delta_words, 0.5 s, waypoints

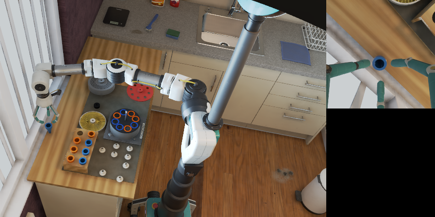R -399 1484 1072, 0 100 0, 15 0 -99, 47, tips 0 -30 199, 26 15 199, -26 15 200. Base. Camera 1610, 11 77 63, 99 -14 0

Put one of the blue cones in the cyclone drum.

R left 5 down 56 near 1 close 1t500500500i500500500m500500500 B500500500
